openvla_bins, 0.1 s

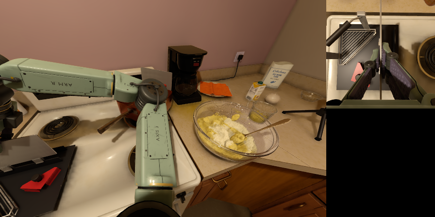R -485 112 326, -48 77 41, -31 -59 75, 2. Base. Camera 1358, 0 -78 -62

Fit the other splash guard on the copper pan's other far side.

128 113 118 128 130 129 0 128 128 128
